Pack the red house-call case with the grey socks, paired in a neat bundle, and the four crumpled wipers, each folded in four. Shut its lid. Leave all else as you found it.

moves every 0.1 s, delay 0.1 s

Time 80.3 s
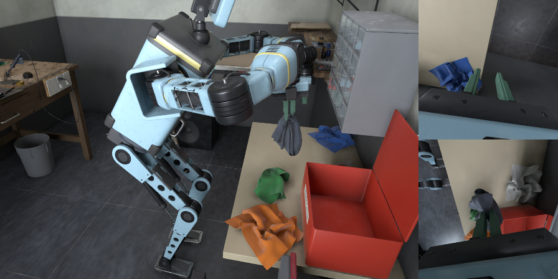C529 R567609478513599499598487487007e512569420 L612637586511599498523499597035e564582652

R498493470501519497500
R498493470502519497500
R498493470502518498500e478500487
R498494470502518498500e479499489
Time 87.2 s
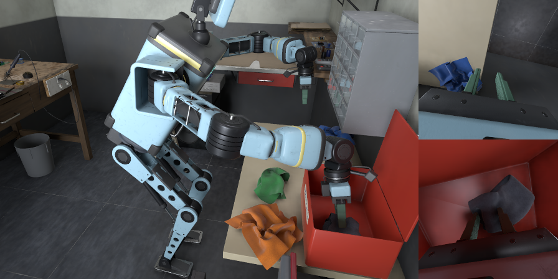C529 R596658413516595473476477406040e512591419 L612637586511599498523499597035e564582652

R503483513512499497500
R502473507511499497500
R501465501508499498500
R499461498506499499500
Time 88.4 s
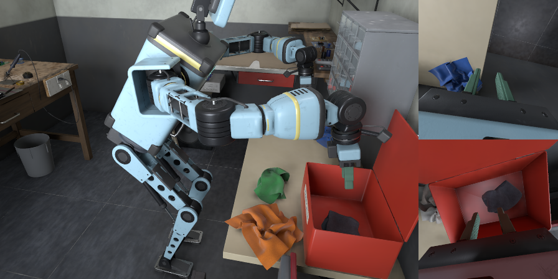C529 R594625415522597495478500402040e505579415 L612637586511599498523499597035e564581652

hold
R504509504502500500460
R507518507503500500500
R510527511504499500500
R512532513506499499500
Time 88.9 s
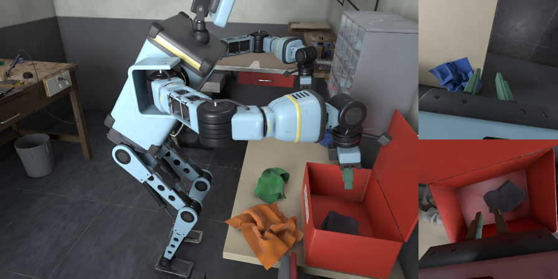C529 R595630417522598498478503402011e508582416 L612637586511599498523499597035e564581652

R512535514507500499500
R512535514506500499500
R510537512504499500500
R508537508503499500500
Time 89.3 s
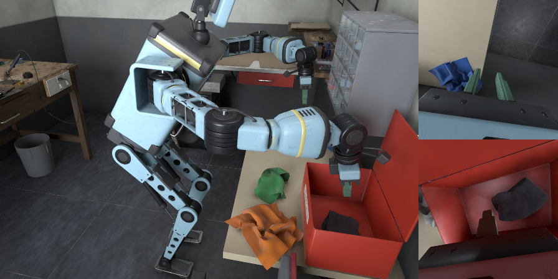C529 R600645423523597507479512403000e512590419 L612637586511599498523499597035e564581652

R505538504
R504538502
R502530500
R502520500
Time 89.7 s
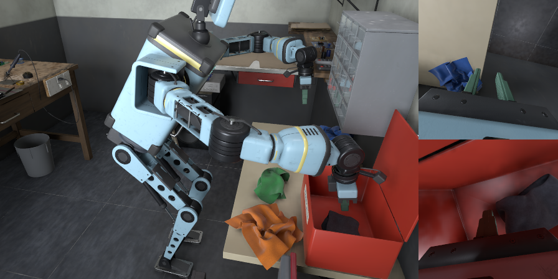C529 R603661425523597509480514403000e514597421 L612637586511599498523499597035e564581652

R500510495
R498504490
R497501483e496497497
R496500479e497497497
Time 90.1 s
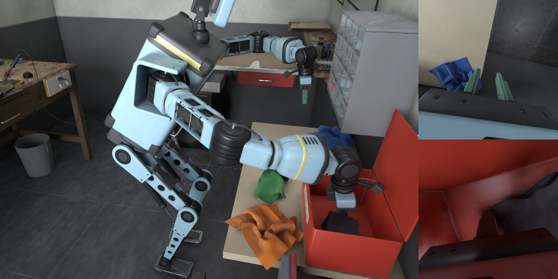C529 R602664422523597509480514403000e514598421 L612637586511599498523499597035e564582652

R497500482e497499498
R498499489e498500499
R499493499e497496498
R499484505
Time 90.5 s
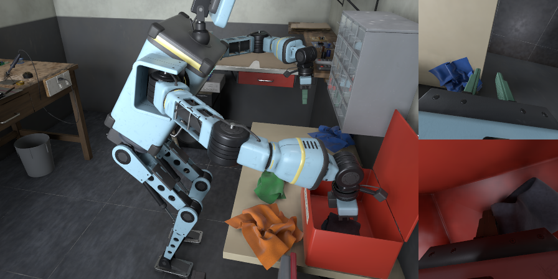C529 R601664416523597509480514403000e513597420 L612637586511599498523499597035e564581652

R498475508
R496468508499500500500
R494464505498499501500
R493464502497499501500
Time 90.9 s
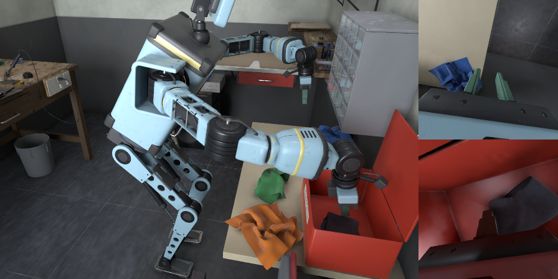C529 R599652419523597508480512403000e510591417 L612637586511599498523499597035e564581652

R493464501497499501500
R492463500497499501500
R493463500497499501500
R493465500497499501500
